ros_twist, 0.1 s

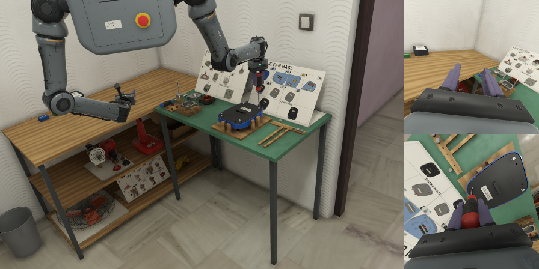R 413 -574 236, 0 0 -100, -23 97 0, 30. L 458 119 272, 99 -8 -6, -8 -100 0, 50. Base. Camera -1214 -107 933, 86 -7 -51, -14 -98 -11

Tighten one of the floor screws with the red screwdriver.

right_twist: {linear: {x: 0.000, y: 0.004, z: -0.015}, angular: {x: 0.00, y: -0.01, z: -0.98}}
right_gripper: {position: 0.000}
left_twist: {linear: {x: 0.000, y: 0.000, z: 0.000}, angular: {x: 0.00, y: 0.00, z: 0.00}}
left_gripper: {position: 0.050}
cmd_vel: {linear: {x: 0.000, y: 0.000}, angular: {z: 0.00}}
